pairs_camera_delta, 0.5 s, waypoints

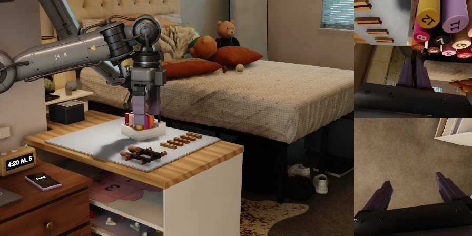R -74 -8 1316, 0 96 27, 28 -25 93, 94. L -80 -42 2164, 55 58 60, -61 -22 76, 11. Base. Camera 1460, 0 -96 -27

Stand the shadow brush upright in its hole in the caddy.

L: position x=+0 y=+11 z=+3 grip=-5 | base forward=+0 left=+0 turn_left=+0.0
